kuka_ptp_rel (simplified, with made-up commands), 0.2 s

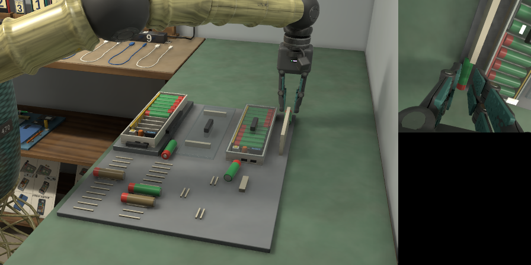R joints 116 -12 60 54 -48 -80 -37, 824 296 61, -1 0 -100, -100 -4 1, 23. Torso joints 457. Camera 880 -876 541, -22 87 -44, 97 25 1

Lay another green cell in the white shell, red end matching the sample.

PTP_REL {A1 -0.09, A2 -0.07, A3 -0.04, A4 -0.17, A5 0.07, A6 -0.11, A7 0.08}
